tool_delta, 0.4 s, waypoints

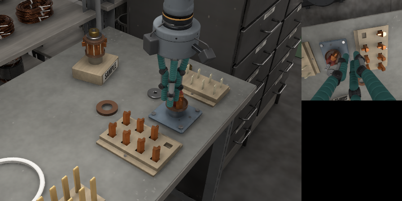R 71 572 731, 0 100 0, -4 0 -100, 16. Camera 689, 3 62 78, 100 -4 0

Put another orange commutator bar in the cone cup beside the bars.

R488511503500500594500
